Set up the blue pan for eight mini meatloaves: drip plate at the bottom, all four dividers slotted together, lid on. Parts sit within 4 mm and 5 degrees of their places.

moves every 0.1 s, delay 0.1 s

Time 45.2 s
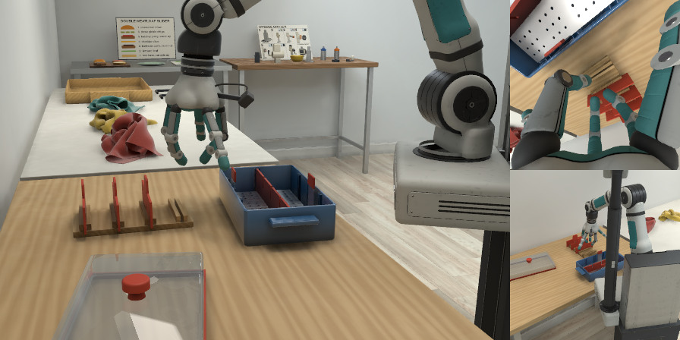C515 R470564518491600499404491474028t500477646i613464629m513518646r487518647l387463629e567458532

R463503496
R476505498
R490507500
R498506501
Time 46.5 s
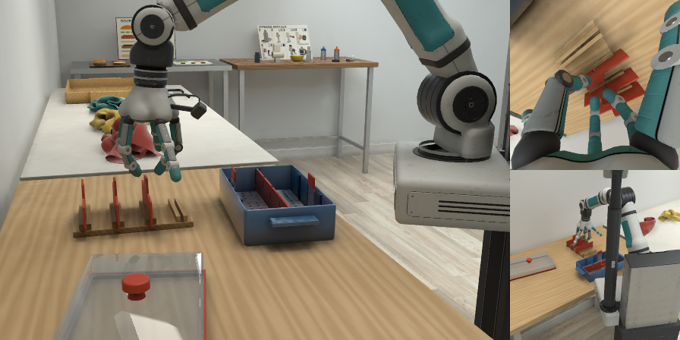C515 R453570516491600498404491473025t500479647i613464629m512517647r488517647l387463629e551466530

R500511500t500505500m497496500r503496500
R501508501t500505500m497496500r503496500
R501504501t500505500m497496500r503495500
R501501501t500505500m496496500r504495500
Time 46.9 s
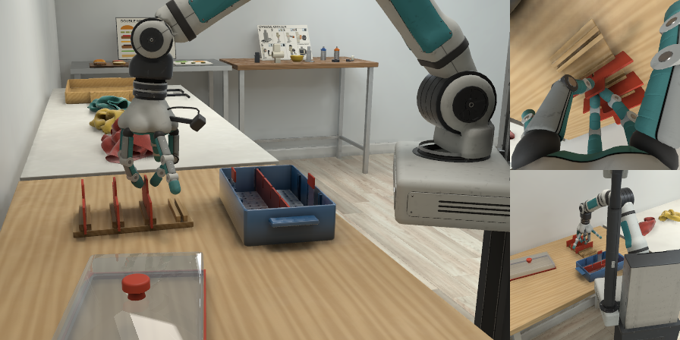C515 R452575516492600498404491473013t500486647i613464629m509512647r491512647l387463629e549467530

Rt500505500m496495500r504495500
Rt500505500m496495500r505494501
Rt500500499m495494501r505494501
Rt500506496i498500502m495494495r505494494l501500501
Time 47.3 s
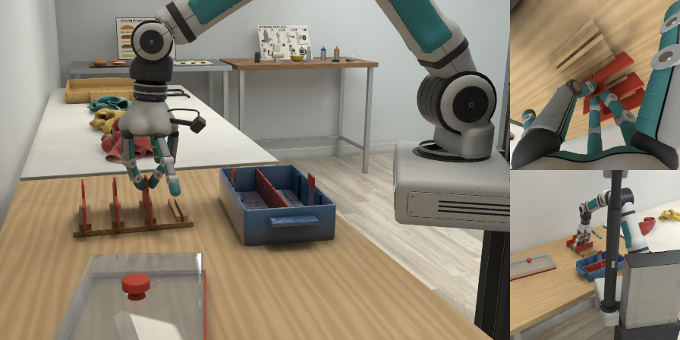C515 R452575516492600498404491473004t500491647i613464629m507508648r493508649l387463629e548467530

Rt500513491i495502504m491489489r509489488l504501504
Rt500518488i494502505m489487486r511487485l507502506
Rt500516489i494502505l507502506
Rt500515491i494502505r511486489l506502505
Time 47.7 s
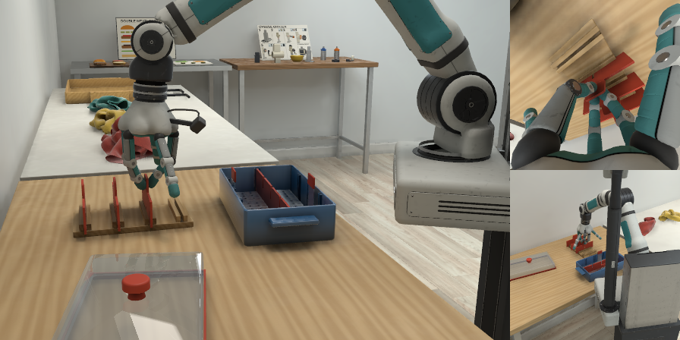C515 R452575516492600498404491473001t500493645i608465633m506507647r494507647l392465634e548467530

Ri494502505l506502505
Ri494502504l506502505
Ri494502504
Ri493502504r511485488
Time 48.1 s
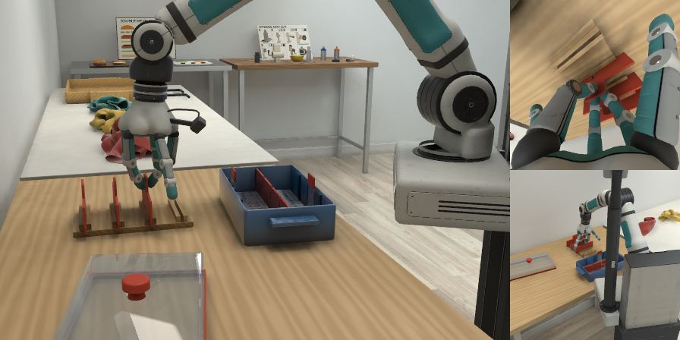C515 R452575516492600498404491473001t500493645i602467638m506507647r494507648l398467639e548467530

Ri493502504
Ri493502504
Ri494502503
R502499500
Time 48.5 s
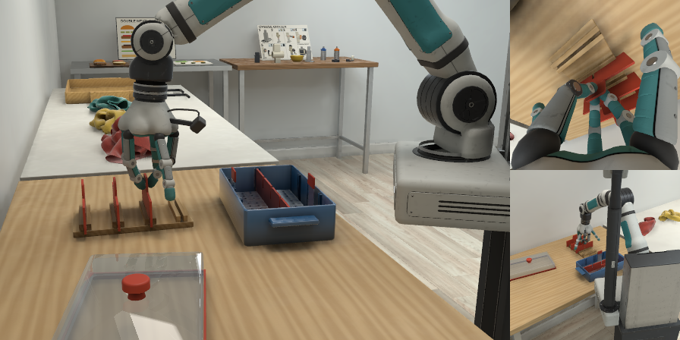C515 R452575516492600498404491473001t500493645i593470643m506507647r494507647l400468640e548467530

hold
hold
R501498501
hold
R501495501
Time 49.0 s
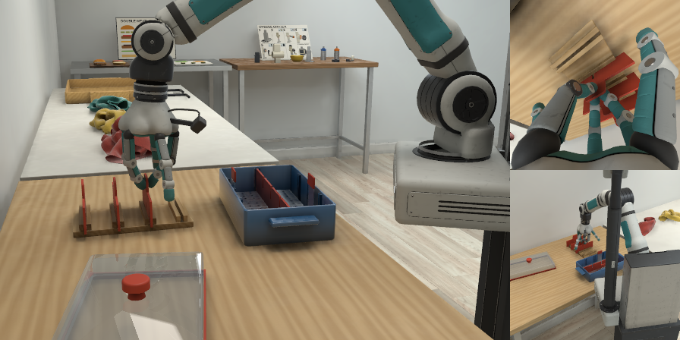C515 R452575516492600498404491473001t500493645i590471645m506507647r494507647l400468640e548467530

R501488501
R505481500499497500500
R512477499499492500500
R519478498500488500500
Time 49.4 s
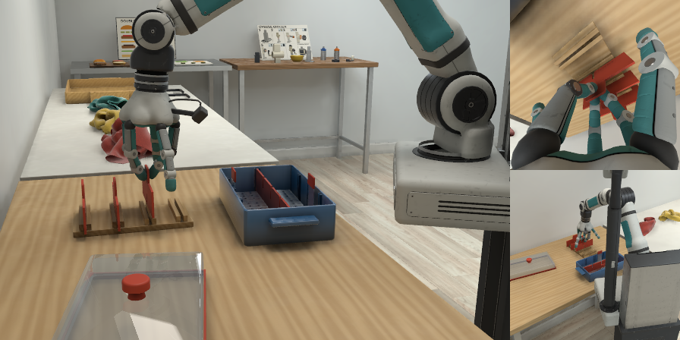C515 R454570516492600497405491470001t500493645i590471645m506507647r494507647l400468640e550466530

R525483497500484500500
R527487497500482500500
R527489497500481500500
R527491496500481499500
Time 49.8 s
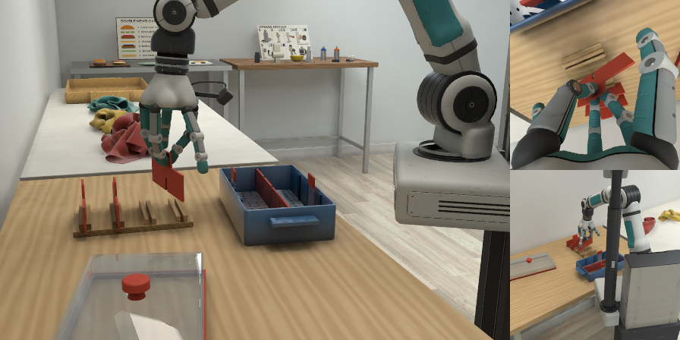C515 R464563514492600495415491447001t500493645i590471645m506507647r494507647l400468640e560460531

R527492496500482499500
R527493497500482500500m489486489r512486489
R528493497500481500500
R528493496500481499500
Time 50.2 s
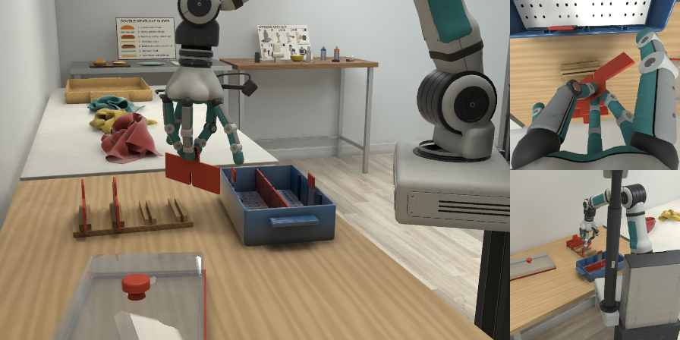C515 R475560512494600493434491426001t500493645i590471645m506507647r494507648l400468640e570456532

R527493496500482499500
R527493497500482500500
R527492497500481500500
R527492497500481499500
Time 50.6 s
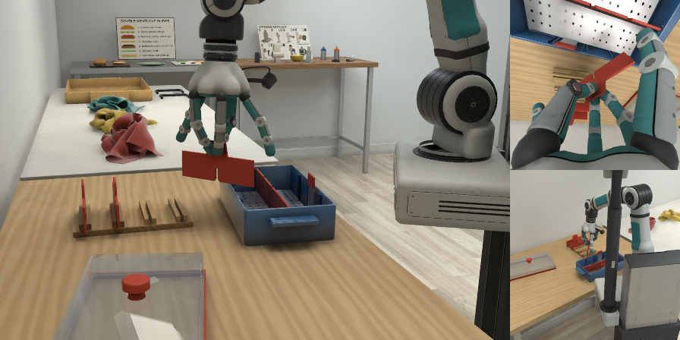C515 R487557510496600492457491410001t500493645i590471645m506507647r494507648l400468640e580454533

R527493497500482499500
R527493496500482500500
R528493496500481500500
R528493497500481499500
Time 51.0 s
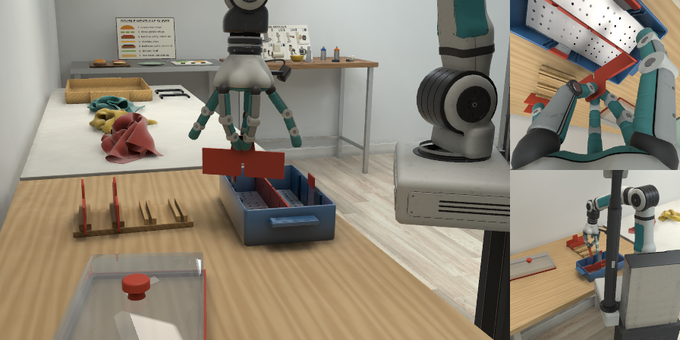C515 R499555508498600492484492402001t500493645i590471645m506507647r494507648l400468640e590452535

R527494497499482499500
R525495497499483500500
R523497497500484500500
R518500498500488500500
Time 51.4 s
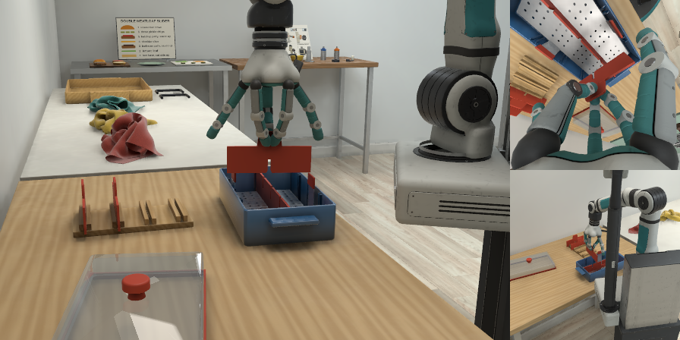C515 R510553507501600491511491401001t500493645i590471645m506507647r494507648l400468640e599452537

R511503499500493499500
R505505500500496499500
R501505501
R501503501
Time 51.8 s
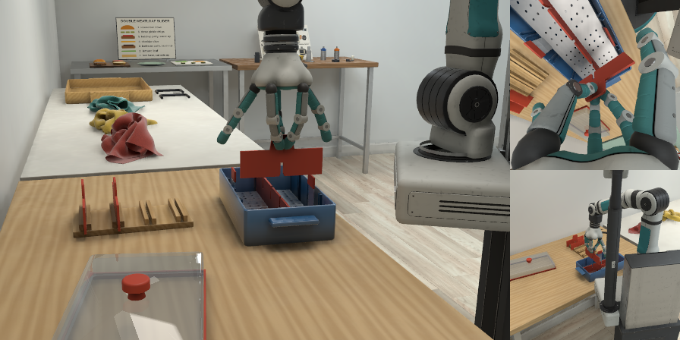C515 R514554506502600492521491403001t500493645i590471645m506507647r494507648l400468640e602452538

R501501501
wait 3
Rt500515490
hold
R500500501
hold
